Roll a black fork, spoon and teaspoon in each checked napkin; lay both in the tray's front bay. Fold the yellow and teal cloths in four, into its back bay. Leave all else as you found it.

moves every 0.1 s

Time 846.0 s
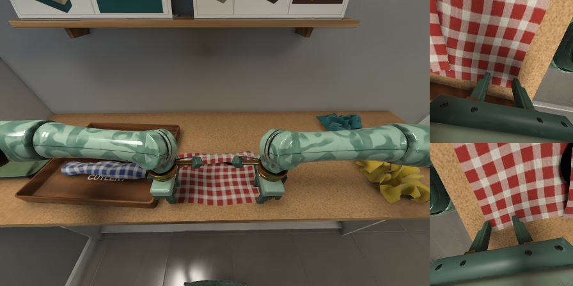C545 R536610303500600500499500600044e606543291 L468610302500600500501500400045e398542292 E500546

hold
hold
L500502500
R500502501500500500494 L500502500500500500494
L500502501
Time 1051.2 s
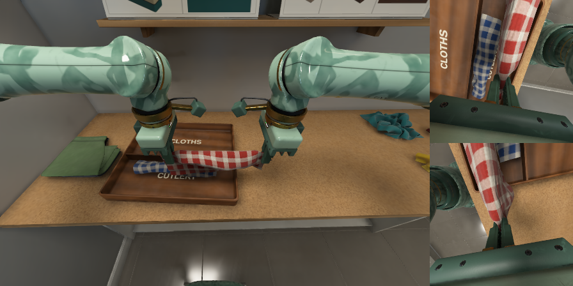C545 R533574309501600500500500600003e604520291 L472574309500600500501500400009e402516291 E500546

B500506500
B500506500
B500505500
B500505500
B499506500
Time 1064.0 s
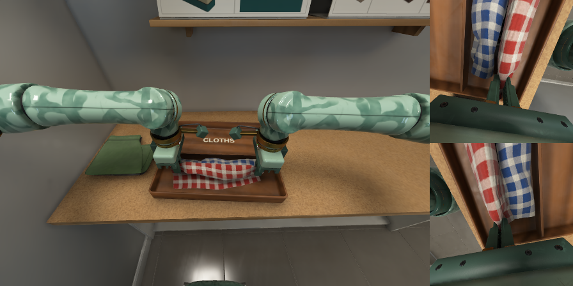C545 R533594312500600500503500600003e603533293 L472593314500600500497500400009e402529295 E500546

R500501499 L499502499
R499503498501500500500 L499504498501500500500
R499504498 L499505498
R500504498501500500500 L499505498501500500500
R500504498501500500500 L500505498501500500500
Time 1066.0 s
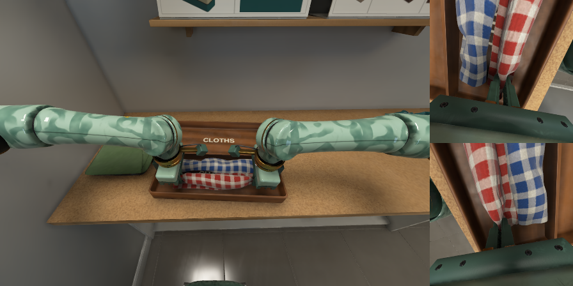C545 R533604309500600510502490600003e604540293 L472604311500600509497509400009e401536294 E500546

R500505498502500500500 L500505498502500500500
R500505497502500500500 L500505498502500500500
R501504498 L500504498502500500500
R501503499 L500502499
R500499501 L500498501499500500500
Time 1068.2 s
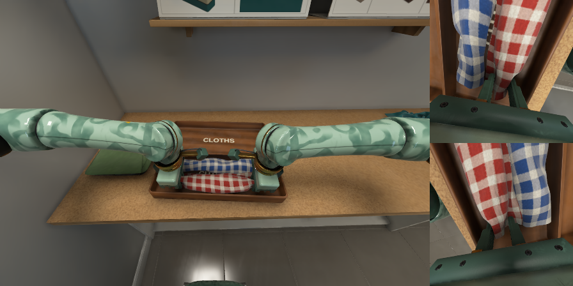C545 R533606309500599512502488599028e604541293 L472606310500599511497511401028e401537294 E500546

L500500499500500500500
hold
hold
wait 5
R502494499499500500500 L498493499499500500500
R504489498498500500503 L496487498498500500503
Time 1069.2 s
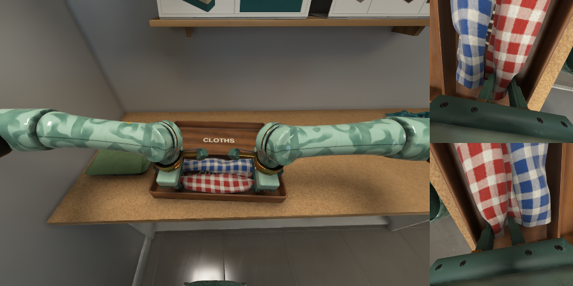C545 R533605309500599511502489599028e605540293 L471605310500599511497511401028e401537294 E500546

R505485498498500500500 L495483499498500500500
R505484498498500500503 L495483499497500500503
R506482499497500500500 L495482499497500500500
R507481499497500500500 L495481499497500500500
R507480500497500500500 L494479499497500500500
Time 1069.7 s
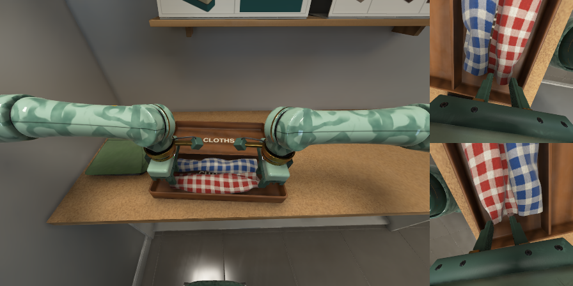C545 R536596308500600506502494600034e607534291 L469596310500600506497506400033e398531292 E500546

R507479500498500500504 L493479500497500500505
R508480501498500500500 L493480500498499500500
R509481501498499499500 L492481501499498501500
R509482503498498499500 L491482502499498501500
R509482504499498500505 L490482504498498500504
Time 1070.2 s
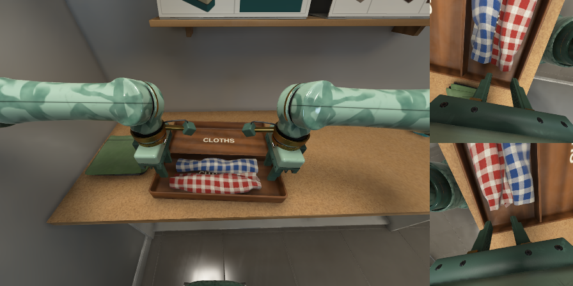C545 R540587309500600503501497600038e610528288 L465587310500600503499503400038e395524289 E500546

R509483505499498500500 L490483505
R510485506499498500500 L491485504499498500500
R510487506 L491486504499498500500
R508489505499499500500 L492488504
R505493503 L495493502
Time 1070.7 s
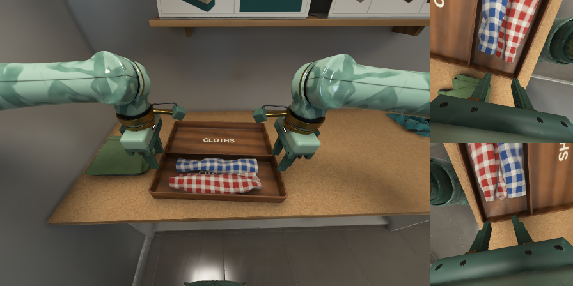C545 R545579312499600501498499600043e613525285 L460579313500600500502500400042e392520286 E500546

hold
R499499499
L498499499
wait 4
R497499498
R496499498
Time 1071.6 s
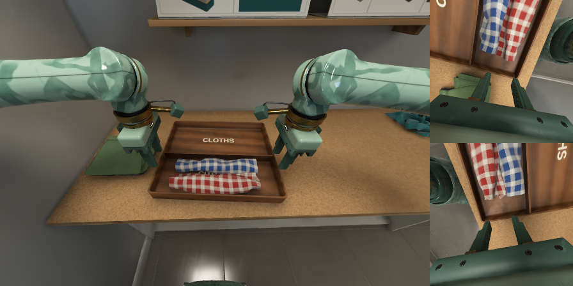C545 R545578312499600500498500600043e613524285 L459578313500600500502500400042e391520285 E500546

L498500499
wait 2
B500499500
B500497500
B500492500
B500487500
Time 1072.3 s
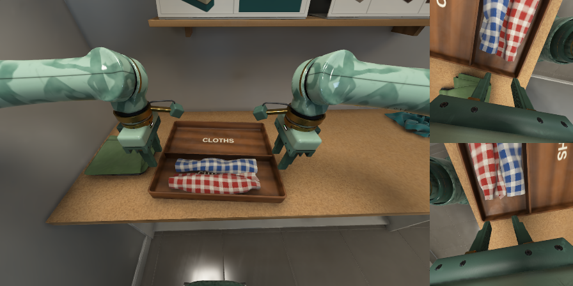C545 R545578312500600501498499600043e613525285 L459578313500600501502501400042e392520286 E500546

B500482499
B501478499
B501474500
R500499499 B501470500
B501466500
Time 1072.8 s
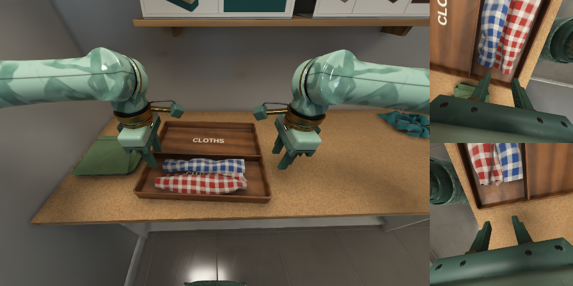C545 R545578312500600500498500600043e613524285 L459578313500600500502500400042e392520286 E500546

B501462500
B501458500
B501454500
B501451500
B501448501
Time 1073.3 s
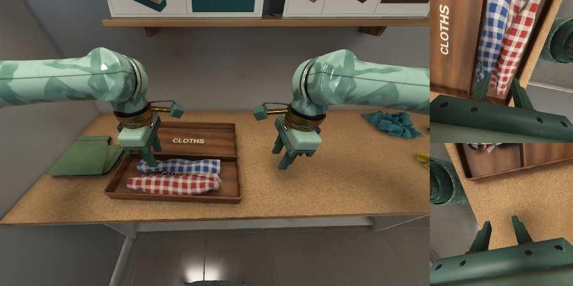C545 R545578312500600501498499600043e613524285 L459578313500600501502500400042e392520286 E500546

B501445501
B501442500
B501439500
B502437500
B502435501
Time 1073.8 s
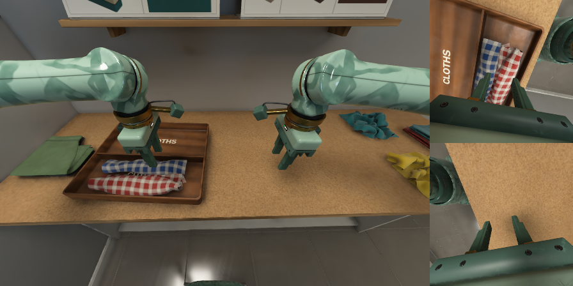C545 R545578312500600501498499600043e613524285 L459578313500600501502501400042e392520286 E500546

B501433500
B501431500
B502431500
B502430501
B502429501
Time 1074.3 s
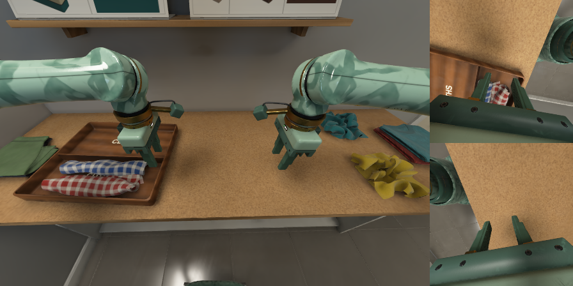C545 R545578312500600501498499600043e613524285 L459578313500600501502501400042e392520286 E500546

B501428500
B501428500
B502428500
B502429501
B502430501
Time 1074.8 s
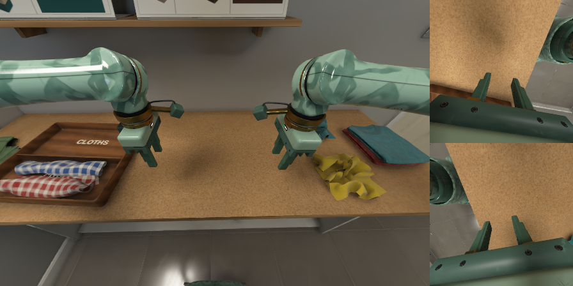C545 R545578312500600501498499600043e613524285 L459578313500600501502501400042e392520286 E500546

B501431500
B501432500
B501434500
B502436501
B502438500
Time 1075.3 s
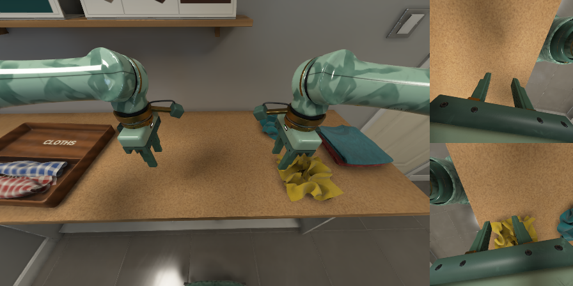C545 R545578312500600501498499600043e613524285 L459578313500600501502501400042e392520286 E500546

B501441500
B501443500
B501446501
B501449501
B501453500
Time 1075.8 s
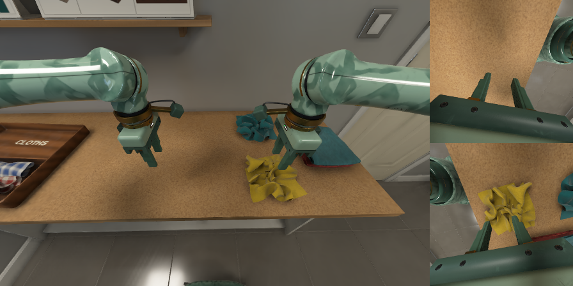C545 R545578312500600500498499600043e613524285 L459578313500600500502500400042e392520286 E500546

B501456500
B501460500
B501464500
B501468500
B501472500
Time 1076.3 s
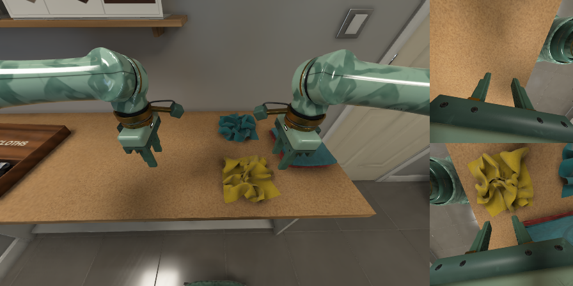C545 R545578312500600501498499600043e613524285 L459578313500600501502501400042e392520286 E500546

B501476500
B500481500
B500485500
B500490500
B500494500
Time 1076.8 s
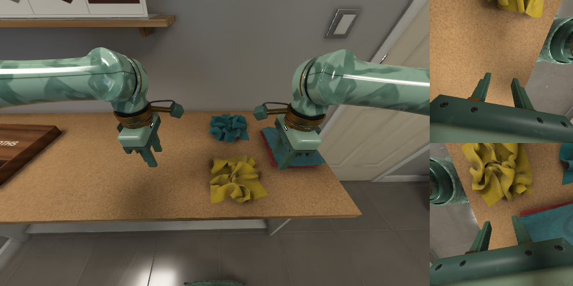C545 R545578312499600501498499600043e613524285 L459578313500600501502501400042e392520286 E500546

hold
hold
hold
R497500499500498500500 L509500496
R495501498500496500500 L519501493
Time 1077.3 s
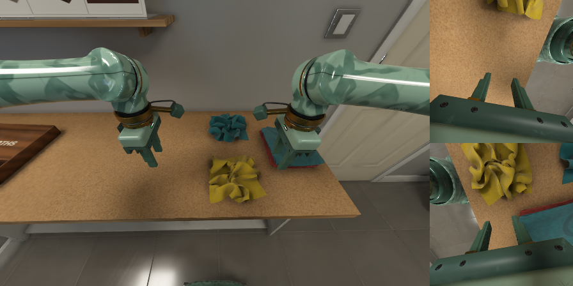C545 R545578312500600500497500600043e613524285 L460578313500600500502500400042e393520286 E500546

R494502497500495500500 L525502491500499500500
R494503496500495500500 L526503491
R493505496500495500500 L527505490500499500500
R493507496500494500500 L528507490
R493508496500494500500 L528509490500499500500
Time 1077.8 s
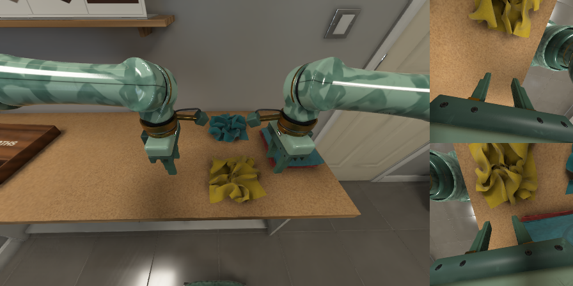C545 R541581311500600500487500599043e610526288 L474580308500600500503500400042e404518293 E500546

R493509495500494500500 L528510490
R494510495500494500500 L528511490500499500500
R495511495500494500500 L527512490
R495513494500493500500 L526513490500498499500
R495515494500493500497 L524514491500498499497
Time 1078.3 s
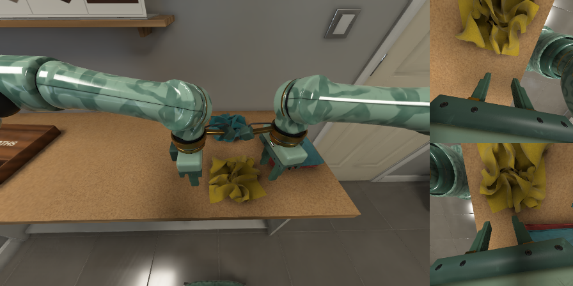C545 R538586308500600500476500597043e608530290 L489587303500600500506500400042e417520299 E500546

R496516494500493500500 L522516492
R497517494500493500500 L520517493500499500500
R498517494501494500500 L517517493500498500500
R498516495500495500500 L514515494
R499509497500497500500 L509509496
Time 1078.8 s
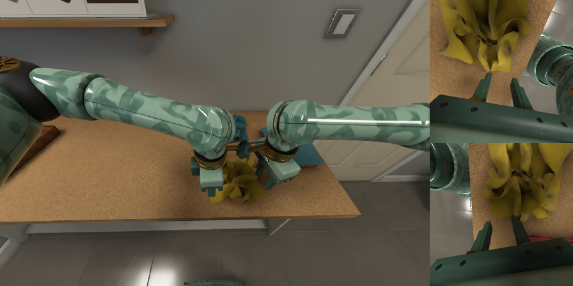C545 R537595306500600500466500594040e607536291 L498595300499600500508500400039e428524303 E500546

hold
L500500499
hold
hold
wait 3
R501500500
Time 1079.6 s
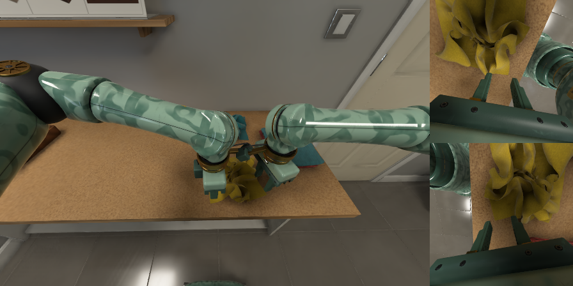C545 R536596305500600500464500593040e607537291 L500596299500600500508500400039e429525303 E500546

R502500500
hold
hold
hold
R501505500 L500505501500498500500
R502510501500501500497 L499510501500497500497
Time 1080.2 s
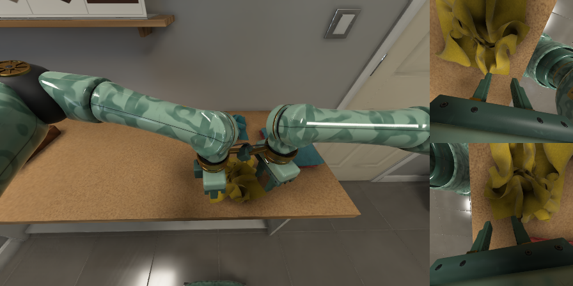C545 R537597305500600500464500593040e608538290 L500597300500600500509500400039e429526303 E500546

R502514501 L499513501500497500500
R501515501500501500500 L499514501501497500500
R501516500500501500500 L499515501501497500500
R501515501 L499516501
R500514501 L500515500
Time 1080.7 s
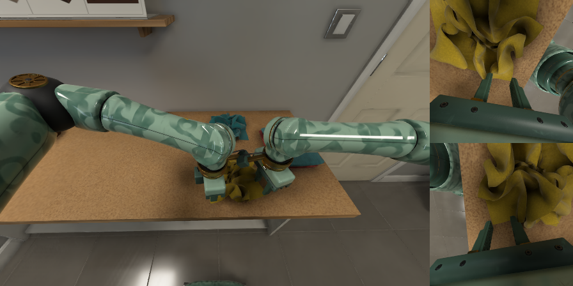C545 R538605306500600500466501594037e608543290 L499605300500600500514500401036e429531304 E500546

R500512500 L500512500
R500507499 L500507500
hold
hold
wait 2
R500501500 L500501499
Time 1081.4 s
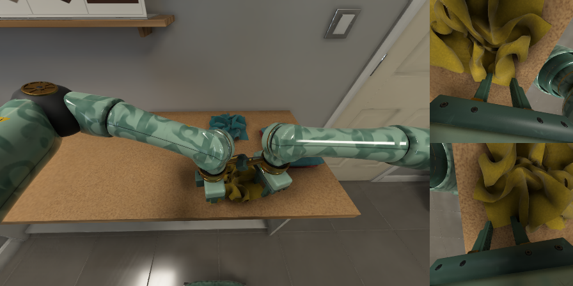C545 R538609306500600500466500594037e608545290 L499608300500600500514500401036e430533304 E500546

R500502500 L500502499
R500503499 L500502499
R500502499 L500502500500500500497
R500502500 L500502500500500500496
R500503500500500500494 L500502499499500500497
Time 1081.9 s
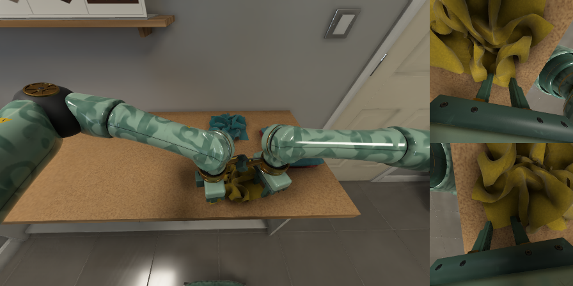C545 R538610306500600500466500594037e608546290 L499609301500600501514501401032e430534304 E500546

hold
R500502500 L499502499
hold
R500501501500500500494 L500502499500500500495
hold
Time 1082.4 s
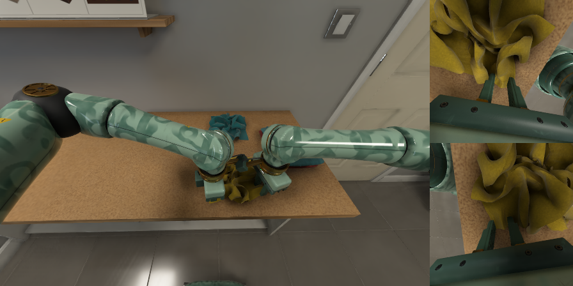C545 R538610306500600500466500594025e608546290 L499609301500600501514501401026e429534304 E500546

R500502501 L500502499499500500500
hold
R500502501501500500496 L500503499499500500495
hold
L500502499
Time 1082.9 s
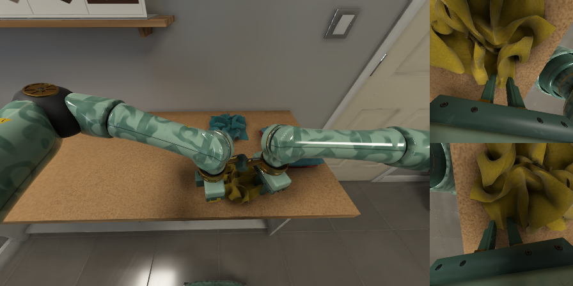C545 R538610307500600500465500594022e608546290 L499609301500600501514501401021e429534304 E500546

hold
R499502501500501500495 L500502499499500500495
hold
L499502500
hold
R500501501500500501495 L500503499499500500496
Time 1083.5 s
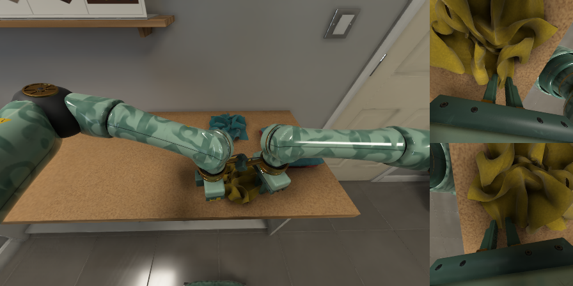C545 R538610307500600500466500594017e608546290 L499609301500600501514501401016e429534304 E500546

R500502501 L499503500
R500502501
L499502499
R500502501500500500497 L499502499500500500496
R500502501500500500505 L500503500
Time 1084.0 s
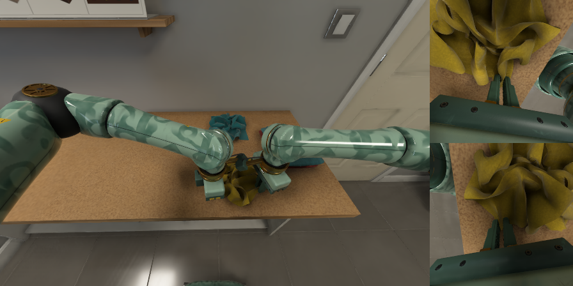C545 R538610307500600500466500594009e608546290 L499609301500600501514501401008e429534304 E500546

R500502501
hold
R500502501500500500505 L499502500499500500497
hold
L500502500500500500505
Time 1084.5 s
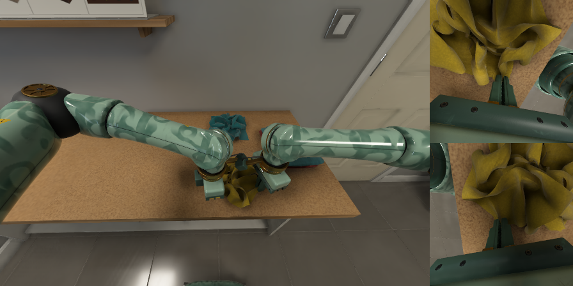C545 R538610307500600500466500594003e608546290 L499609302501600500514500401003e429534304 E500546

hold
R500502501500500500504 L500503500500500501497
L500503501
R500502501500500500504 L500502501
hold
hold
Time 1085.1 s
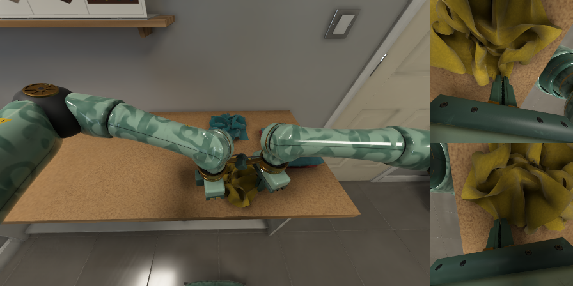C545 R538610307500600499466500594002e608546290 L499609302500600501514501401002e430534304 E500546

L500502500499500500504
hold
hold
L500503500
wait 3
R499492501501502500500 L497492501500501500500
R499482501501505500500 L495482502500502500500
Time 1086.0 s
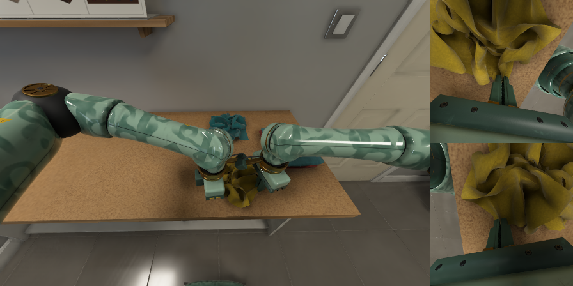C545 R538609307500600500467500594002e608545290 L499609302500600500514500401002e429533304 E500546

R499474500500507500500 L493474503500503500500
R499471499500507500500 L491472503500504500500
R499470500501507500500 L490471504501503500500
R498470501502506500500 L488471505502502500500
R498469502502506500500 L487469506502502500500
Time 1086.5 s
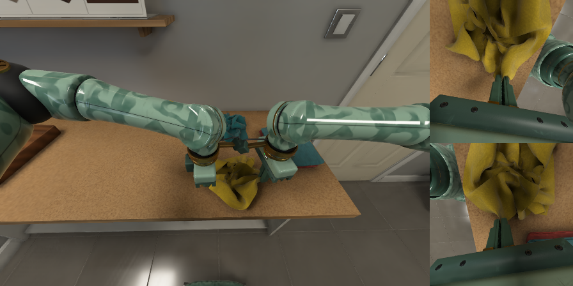C545 R537594308500600502479498598002e608535290 L494594304500600502508502400002e423523302 E500546

R498469503502506500500 L485468507502502500500
R497468504503506500500 L484468508502502501500
R496467505503506500500 L484467508503502501500
R496466505503506500500 L484466509503503500500
R496466505503506500500 L484465509503503500500
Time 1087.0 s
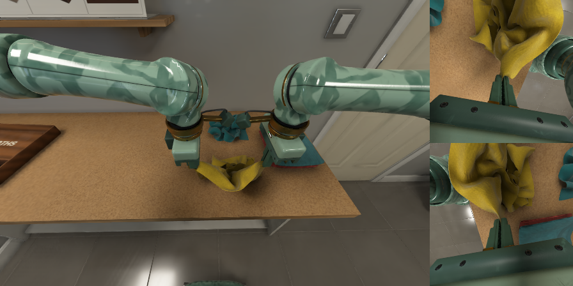C545 R535577310500600507490493599002e606522290 L485577308500600507504507400002e414513296 E500546

R496466506504505500500 L484465508504501501500
R497465506505503500500 L486465508505500501500
R496465506506502501500 L487465508506501500500
R495465506507501501500 L487465508507501500500
R495465506507501500500 L488465507507500500500
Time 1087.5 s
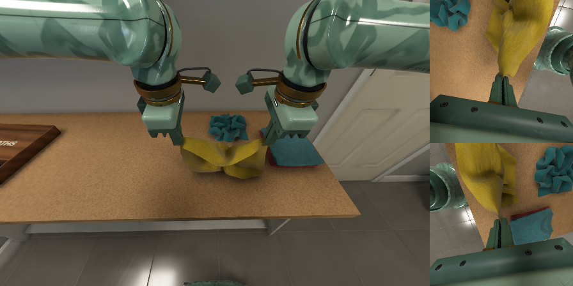C545 R533559314499599517495483599002e604510288 L478559313500599516502516401002e407503289 E500546

R495465506507501500500 L489465507507500501500
R495467506507501500500 L490467507507500501500
R495469507507501500500 L490468507507500500500
R495470507506501500500 L491470506506500500500
R495471506506501500500 L492471506506500500500
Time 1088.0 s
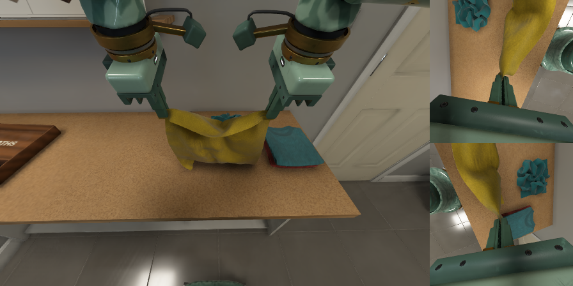C545 R531543317500596527497473596002e600500285 L473543316500596527502527404002e403496282 E500546

R495473505506501501500 L493473505506499500500
R496476505505500501500 L493476504505500500500
R498485503503500500500 L496485502503500500500
R499494501
hold
